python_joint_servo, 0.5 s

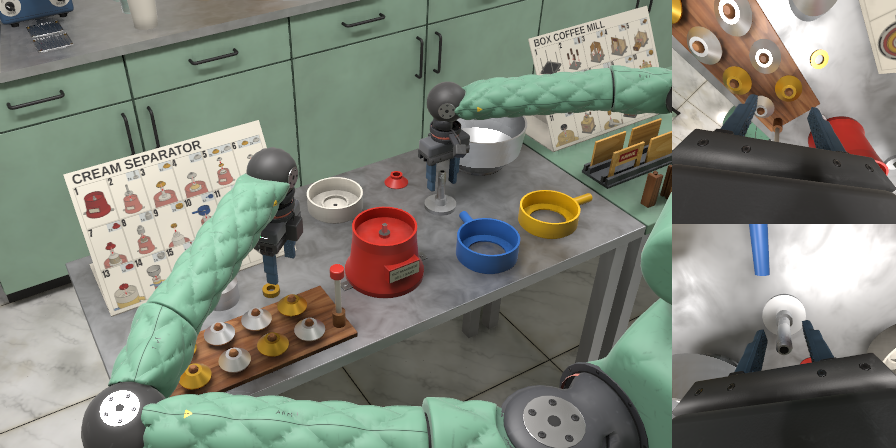R joints 105 36 -105 92 -79 83 -126, 849 -145 73, 0 0 -100, 0 100 0, 50. L joints 96 62 -83 114 -83 100 93, 691 341 141, 0 0 -100, 66 -76 0, 71. Torso joints 462. Base. Camera -320 736 1046, 71 -36 -60, -48 -88 -3
right.servo_j([1.826, 0.621, -1.831, 1.607, -1.377, 1.448, -2.192])
right.gripper.move(0.050)
left.servo_j([1.667, 1.089, -1.441, 1.990, -1.452, 1.747, 1.627])
left.gripper.move(0.071)
torso.move(0.462)
base.move(0.000, 0.000, 0.000)

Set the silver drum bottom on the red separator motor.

right.servo_j([1.823, 0.619, -1.833, 1.604, -1.378, 1.449, -2.193])
right.gripper.move(0.000)
left.servo_j([1.637, 1.095, -1.450, 1.998, -1.478, 1.719, 1.626])
torso.move(0.464)
